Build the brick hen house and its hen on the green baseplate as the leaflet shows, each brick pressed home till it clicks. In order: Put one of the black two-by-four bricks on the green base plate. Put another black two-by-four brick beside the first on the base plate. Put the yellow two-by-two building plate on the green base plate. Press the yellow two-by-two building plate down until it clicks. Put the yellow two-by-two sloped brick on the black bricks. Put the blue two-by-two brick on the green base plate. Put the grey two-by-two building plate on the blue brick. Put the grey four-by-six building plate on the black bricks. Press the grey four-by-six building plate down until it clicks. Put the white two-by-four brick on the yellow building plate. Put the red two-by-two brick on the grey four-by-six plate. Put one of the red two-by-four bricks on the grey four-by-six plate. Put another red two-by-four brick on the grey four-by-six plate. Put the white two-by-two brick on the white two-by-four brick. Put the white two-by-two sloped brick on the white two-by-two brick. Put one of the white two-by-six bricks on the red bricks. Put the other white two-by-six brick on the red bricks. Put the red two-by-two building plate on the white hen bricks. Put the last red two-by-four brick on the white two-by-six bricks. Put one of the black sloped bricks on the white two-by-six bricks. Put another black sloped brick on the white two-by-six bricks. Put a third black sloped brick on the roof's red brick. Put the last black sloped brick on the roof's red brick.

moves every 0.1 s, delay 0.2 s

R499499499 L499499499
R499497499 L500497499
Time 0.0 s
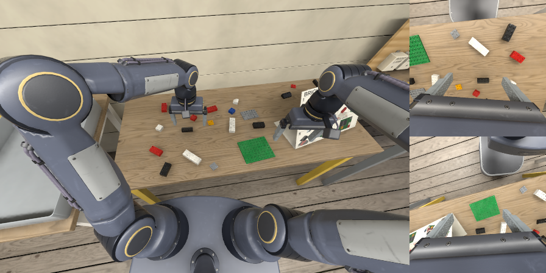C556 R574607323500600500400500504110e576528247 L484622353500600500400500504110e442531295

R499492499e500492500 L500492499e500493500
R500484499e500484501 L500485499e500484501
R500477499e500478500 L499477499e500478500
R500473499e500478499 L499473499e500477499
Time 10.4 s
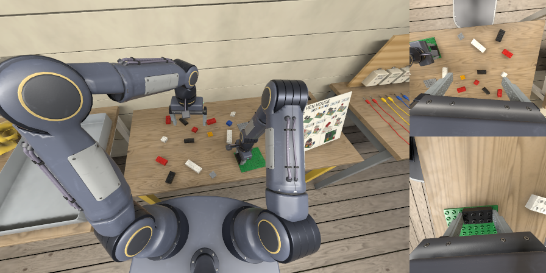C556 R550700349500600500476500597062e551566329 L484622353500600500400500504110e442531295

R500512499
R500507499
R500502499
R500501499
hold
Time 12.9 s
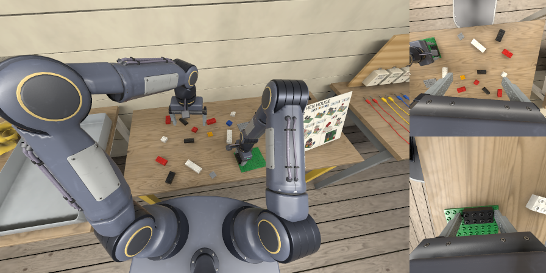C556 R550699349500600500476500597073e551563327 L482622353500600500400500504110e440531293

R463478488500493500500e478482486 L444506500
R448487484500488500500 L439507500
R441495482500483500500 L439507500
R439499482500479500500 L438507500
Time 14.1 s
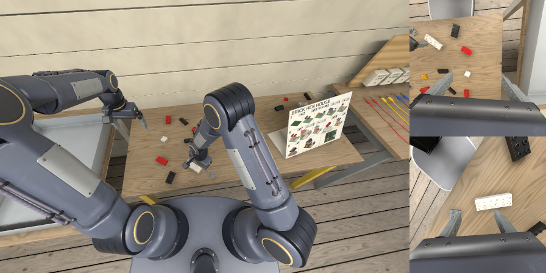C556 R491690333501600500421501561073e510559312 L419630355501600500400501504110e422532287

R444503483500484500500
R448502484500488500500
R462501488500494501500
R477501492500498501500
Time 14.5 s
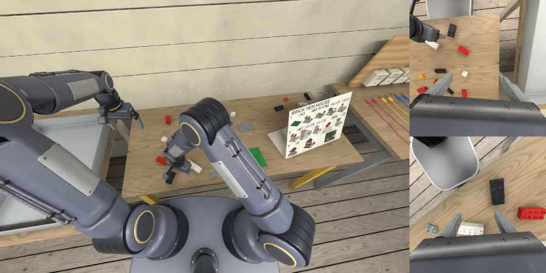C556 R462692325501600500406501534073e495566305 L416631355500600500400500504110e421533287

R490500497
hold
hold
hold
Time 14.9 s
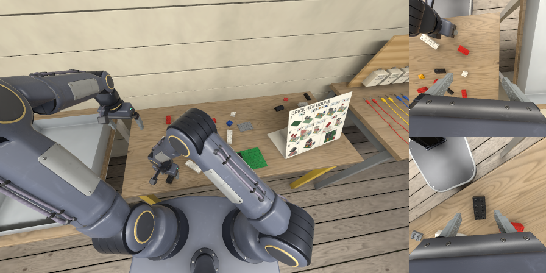C556 R453693323501600500405501531073e492568303 L416631355500600500400500504110e422533287

hold
hold
R502499499 L502498498
hold
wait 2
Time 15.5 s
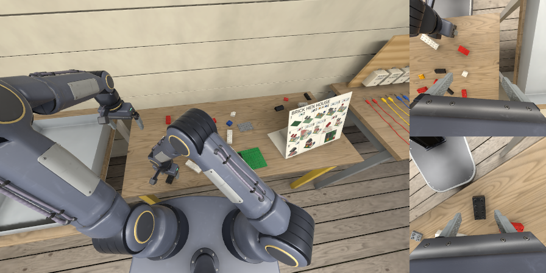C556 R454693323500600500405500531073e492568303 L416630355500600500400500504110e422532287

R498505499500500500477
R496512498
R497518498
R499520499
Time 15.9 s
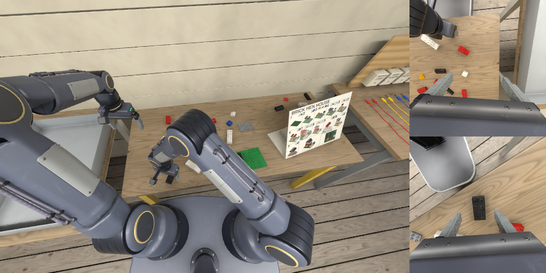C556 R453694323501600500405501531073e491569303 L416630355500600500400500504110e422532287

R501517500
R501511499
R501505499
hold
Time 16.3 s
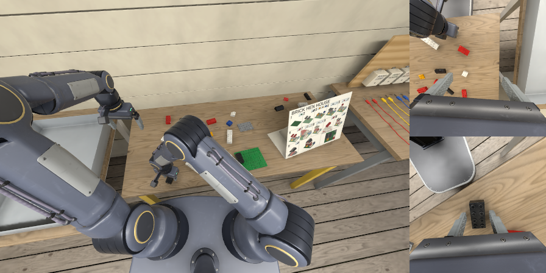C556 R453702322501600500405501531050e488575304 L416630355500600500400500504110e422532287

hold
R501499499500500500460
R501499499500500500460
R500499499500500501460
R500499500500500501460
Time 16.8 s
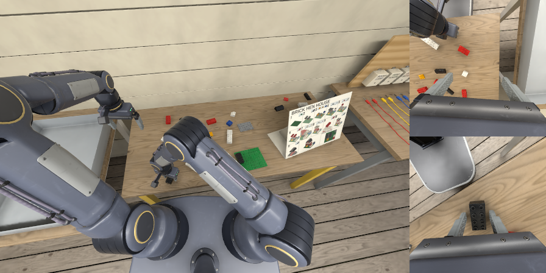C556 R453703322501600500405501531046e488576304 L416630355500600500400500504110e422532287

R501499500500501500468
hold
hold
hold
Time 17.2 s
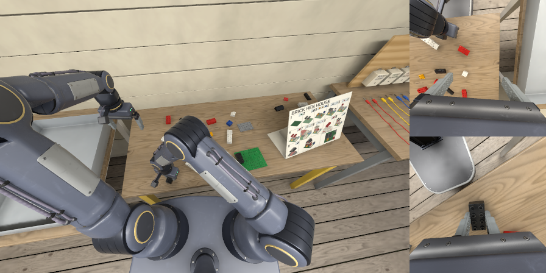C556 R452702322500600500405500532030e488576304 L416630355500600500400500504110e422532287

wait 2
R501491499
R505482500
R520475504500498500500
R538475510500497500500
R552480515500495500500
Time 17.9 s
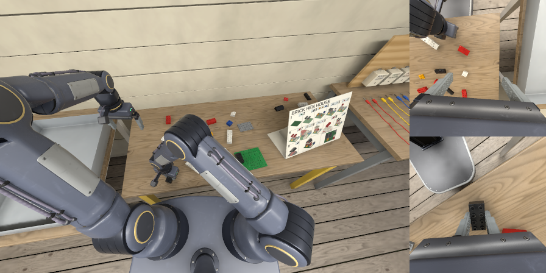C556 R453699323500600500405500532030e489573304 L416630355500600500400500504110e422532287

R560486516500493500500
R563490516500491500500
R565492517500490500500
R566494518500489499500
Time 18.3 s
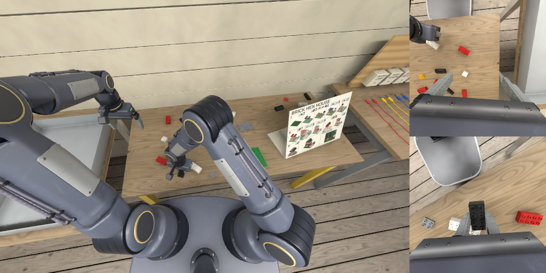C556 R476690329500600500403500523030e507560311 L416630355500600500400500504110e421532287

R564495517500489499500
R564495517500490500500e553493517
R566494518500490500500e558495514
R565494518500489500500e559496510
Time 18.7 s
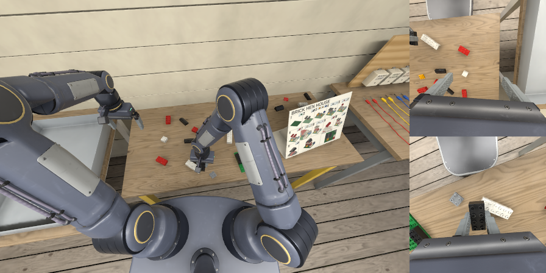C556 R499688335500600500400500510030e522557317 L416630355500600500400500504110e421532287

R564495517500489499500e558498505
R564495517501490499500
R565496518501490500500
R564499518500490500500
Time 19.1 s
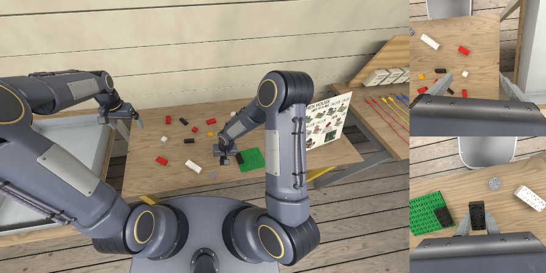C556 R530686343500600500400500492030e553554320 L416630355500600500400500504110e421532287

R562505517500491500500
R555515514500494500500
R544524511500496500500
R526526507
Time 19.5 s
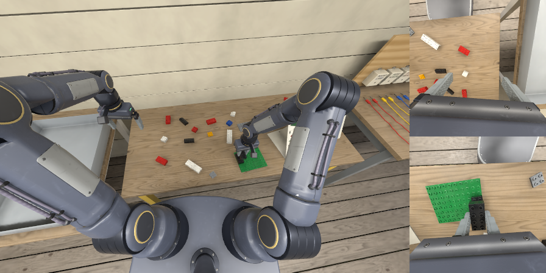C556 R556686350500600500402500479030e575559319 L416630355500600500400500504110e421532287

R509521502
R501512500501500499500
hold
hold
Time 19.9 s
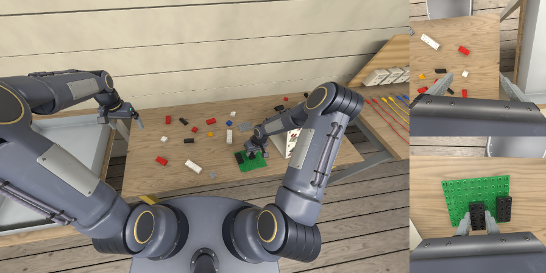C556 R566696353500600500403500476030e578567322 L416630355500600500400500504110e421532286

hold
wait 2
R499499499
hold
R499500499
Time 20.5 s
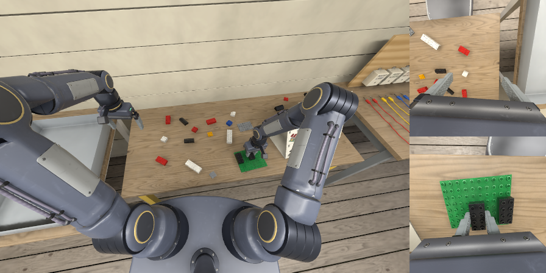C556 R566697353500600500403500476030e578566322 L416630355500600500400500504110e421532286

hold
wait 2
R501501499
R501503499
R500505499
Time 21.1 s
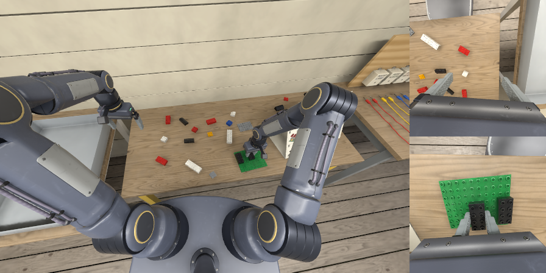C556 R565697353500600500403500476030e578567323 L416630355500600500400500504110e421532286

R500505499
R500504499
R500503499
R500503499
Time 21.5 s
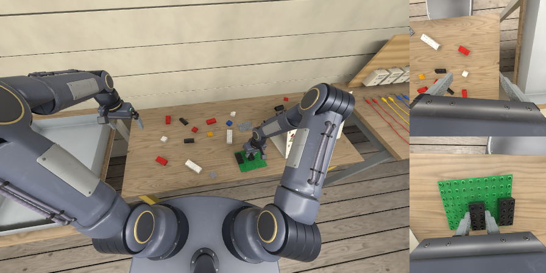C556 R565699353500600500403500476030e577568324 L416630355500600500400500504110e421532286

R500502499
hold
R500502499
hold
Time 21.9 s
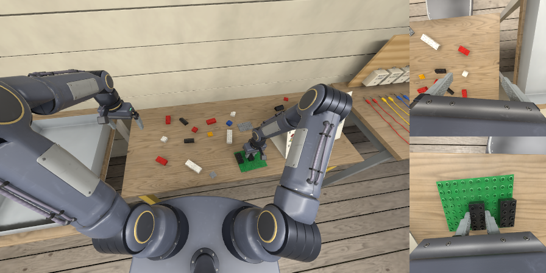C556 R565700353500600500403500476030e577569324 L416630355500600500400500504110e421532287

hold
R500507499
R500511499
R500513499
R500513499
hold
R501512499
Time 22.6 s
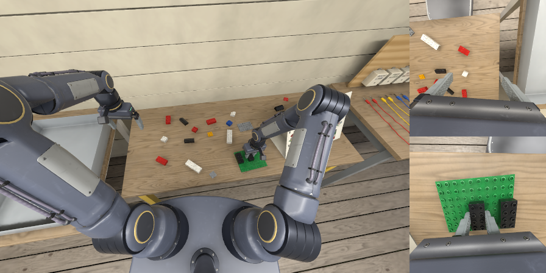C556 R566701353500600500403500476030e577570326 L416630355500600500400500504110e421532288

R501507499
R500502499
R500501499
hold
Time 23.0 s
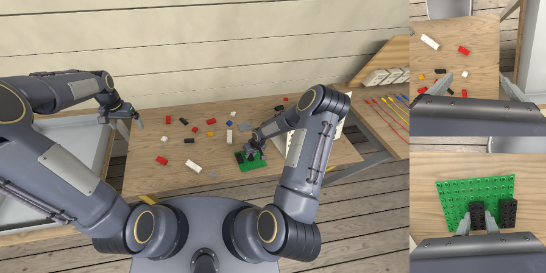C556 R566701353500600500403500476030e577570325 L416630355500600500400500504110e421532287

hold
hold
R500501499500500500511
hold
hold
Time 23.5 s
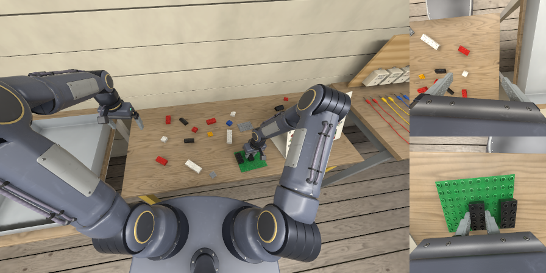C556 R565701353500600500403500476030e577569325 L416630355500600500400500504110e421532287

hold
R500499499
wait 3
R500492499500500500509
R499484500
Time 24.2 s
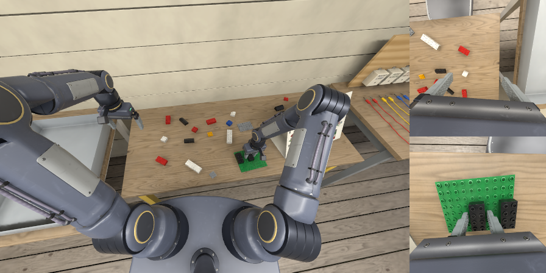C556 R565701352500600500403500476041e577570325 L416630355500600500400500504110e421532286

R494476504
R486474509
R472479519
R459487529500499500500
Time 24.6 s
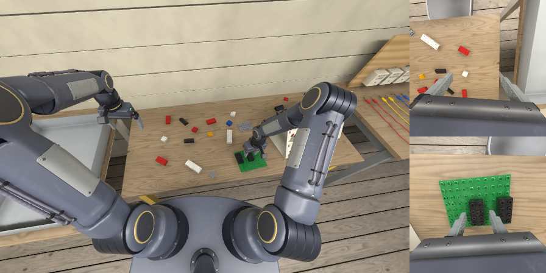C556 R564694354500600500403500476050e576564322 L416630355500600500400500504110e421532286

R452495534
R449498536500499500500e473518518
R449501535500499500500e472522518
R449503535500498501500
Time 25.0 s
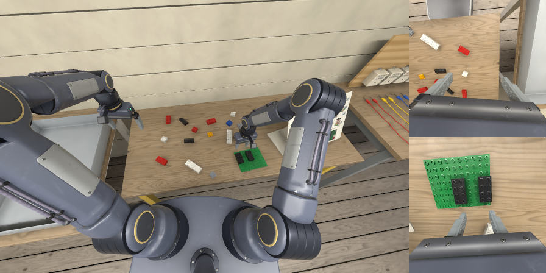C556 R547689366500600500403500475050e566567327 L416630355500600500400500504110e421532286

R451504535
R451503535501499500500
R453503533501499500500
R457502529
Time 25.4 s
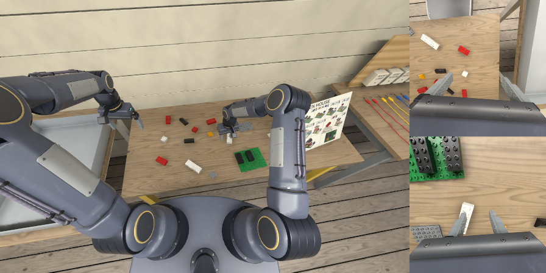C556 R526691382500600499404500474050e552578334 L416630355500600500400500504110e421532286

R470502522
R481501514
R492500506
hold
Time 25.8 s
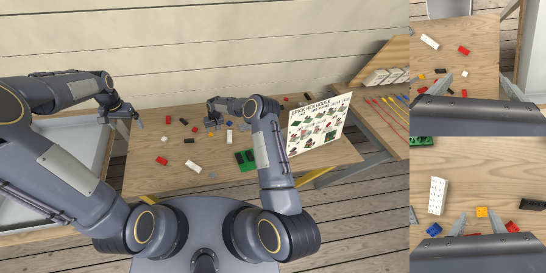C556 R512692392500600499404500473050e543588337 L416630354500600500400500504110e421532286

hold
hold
hold
hold
R502499499
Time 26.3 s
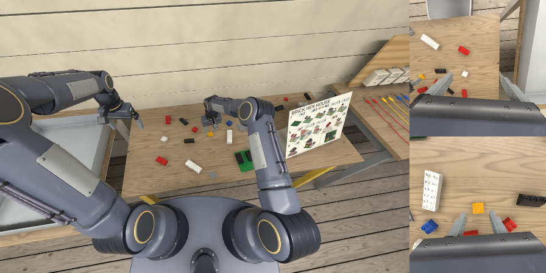C556 R509692394500600500404500473050e541590337 L416630354500600500400500504110e421532286

hold
hold
hold
R500511499
R499521499
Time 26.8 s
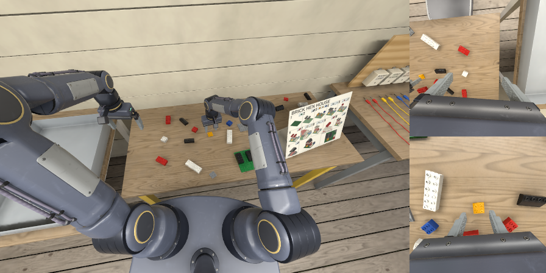C556 R510692394500600500404500473050e542589337 L416630354500600500400500504110e421532286

R499524499
R500519500
R500513499
R501509499
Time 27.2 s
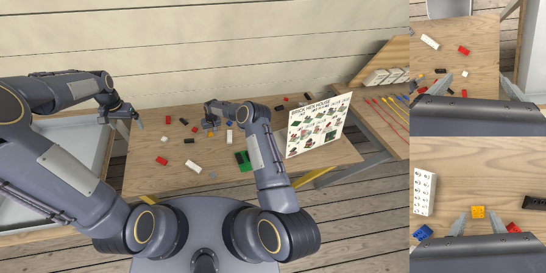C556 R509701394500600500404500473050e540596338 L416630354500600500400500504110e421532286

R501504499
hold
hold
R500499499
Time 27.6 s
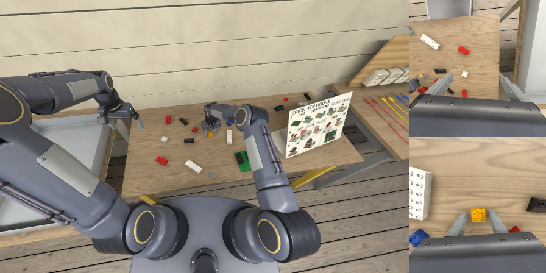C556 R509703394500600500404500473050e540598338 L416630354500600500400500504110e421532286

R500499499500500500460
R500499499500500500460
R501499499500500500460
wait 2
R500499499500500500465
hold
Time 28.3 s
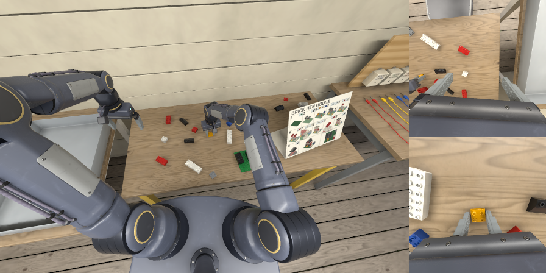C556 R509703394500600500404500473031e540598338 L416630354500600500400500504110e421532286

hold
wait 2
R501491499
R505482497
R518474488
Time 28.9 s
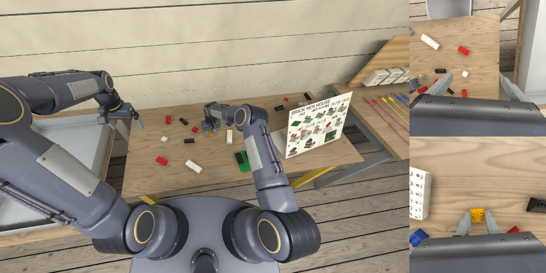C556 R509702394500600500404500473031e540598338 L416630354500600500400500504110e421532286

R533474478
R547477470500501500500
R554483466
R558487463
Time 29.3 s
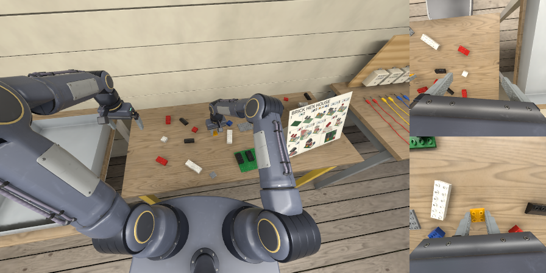C556 R518693388500600500404500473031e546586336 L416630354500600500400500504110e421532286

R557490462e542471482
R557492462499501500500
R557492463
R556493464500501500500
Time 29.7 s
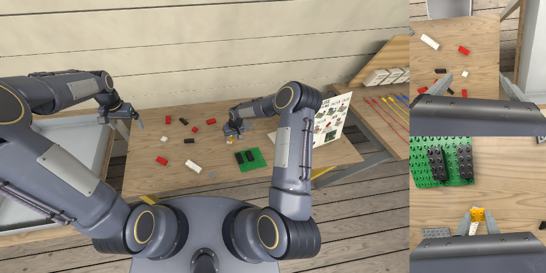C556 R542688373500600500403500474031e562570329 L416630355500600500400500504110e421532286

R557494463500501500500
R558498462
R556503463500501500500
R548515468
